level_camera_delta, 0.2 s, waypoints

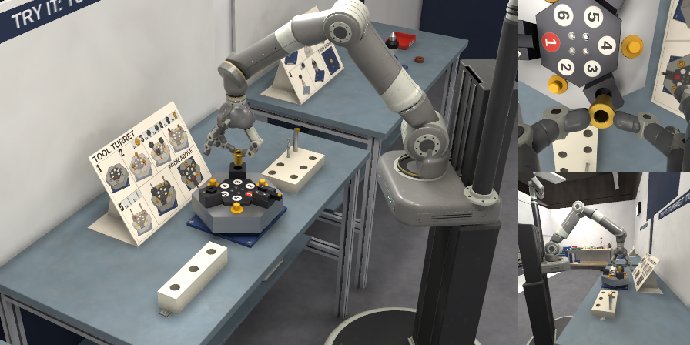R -58 1151 1966, 2 100 0, -87 1 49, 25, tips 0 -27 158, 30 95 176, 0 21 159, -30 95 177. Base. Camera 2133, 0 53 85, 100 -1 0

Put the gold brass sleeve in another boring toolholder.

R498502498500500501486t500511495m500483491r500500500 B500500500
